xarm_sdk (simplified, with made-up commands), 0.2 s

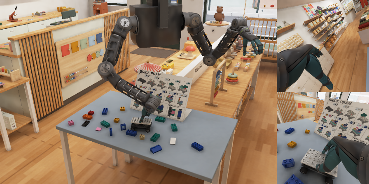R 317 -225 70, -20 -33 -92, -86 51 1, 30, tips 17 14 124, 15 74 125, 6 45 63, -10 43 55. L 449 437 467, 34 -1 -94, -94 0 -34, 96, tips 15 12 123, 21 -106 124, 4 -106 125, -13 -107 122. Base. Camera 1733 -706 959, -86 28 -42, 32 95 -2
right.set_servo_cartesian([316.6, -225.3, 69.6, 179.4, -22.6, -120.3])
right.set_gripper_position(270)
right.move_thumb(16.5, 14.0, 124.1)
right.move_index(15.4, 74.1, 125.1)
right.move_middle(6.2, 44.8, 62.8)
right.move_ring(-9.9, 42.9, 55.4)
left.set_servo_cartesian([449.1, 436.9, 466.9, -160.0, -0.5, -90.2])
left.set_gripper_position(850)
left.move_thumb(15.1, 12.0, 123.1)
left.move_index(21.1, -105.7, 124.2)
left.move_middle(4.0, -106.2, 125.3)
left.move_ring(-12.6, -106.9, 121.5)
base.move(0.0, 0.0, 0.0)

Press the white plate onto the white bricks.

right.set_servo_cartesian([315.6, -225.5, 66.6, 179.4, -22.6, -120.4])
right.set_gripper_position(135)
right.move_thumb(15.5, 19.0, 123.6)
right.move_index(15.4, 71.1, 124.7)
right.move_middle(6.2, 44.3, 66.8)
right.move_ring(-9.9, 42.4, 58.9)
left.set_servo_cartesian([448.9, 437.0, 466.5, -160.0, -0.5, -90.2])
base.move(-0.1, 0.1, 0.0)
